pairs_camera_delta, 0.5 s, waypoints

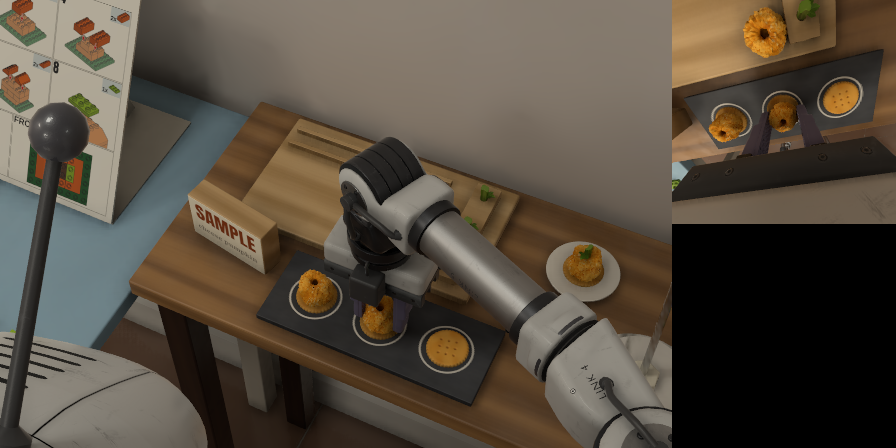R 49 96 1224, 3 61 79, 89 34 -29, 36. Camera 1840, -3 -61 -79

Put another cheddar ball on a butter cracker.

position x=+0 y=+2 z=+3 rotation rx=+0.0 ry=+0.2 rz=+0.3 grip=+15
